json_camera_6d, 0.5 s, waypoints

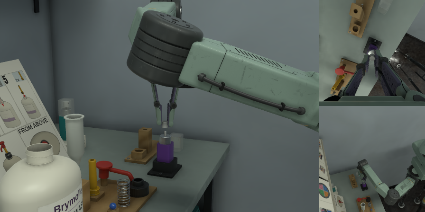R 13 27 1054, -1 97 26, 100 -1 5, 13. Base. Camera 425, 0 -97 -25
{"arm": {"position": [0.013, 0.027, 1.054], "rotation": [-0.046, -0.256, 0.966, 0.999, -0.007, 0.046], "gripper": 0.013}, "base": [0.000, 0.000, 0.000]}

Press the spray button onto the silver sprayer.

{"arm": {"position": [0.014, 0.031, 1.052], "rotation": [-0.038, -0.253, 0.967, 0.999, -0.010, 0.037], "gripper": 0.007}, "base": [0.000, 0.000, 0.000]}
